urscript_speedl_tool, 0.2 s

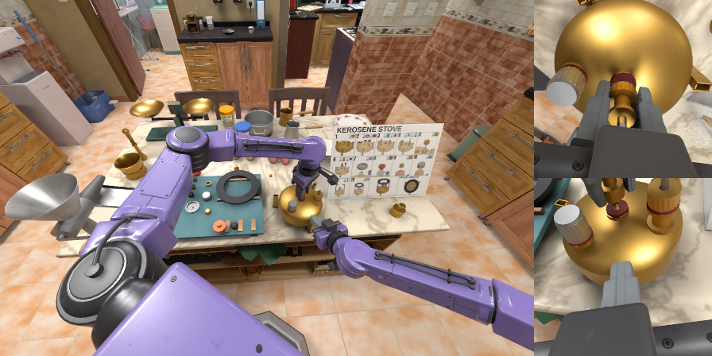R 167 610 337, -28 52 81, 94 -1 33, 0. L 133 581 436, 0 100 0, 72 0 70, 28. Base. Head 31 49. Camera 704, 0 75 66, 100 0 0

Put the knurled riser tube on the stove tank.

speedl(in_tool([0.000, 0.000, 0.000, 0.00, 0.00, 0.00]), a=5) # right
rq_move(255) # right
speedl(in_tool([-0.001, 0.002, 0.018, 0.00, 0.00, 0.00]), a=5) # left
rq_move(204) # left
set_base([0.000, 0.000, 0.00])
set_head([0.00, 0.00])
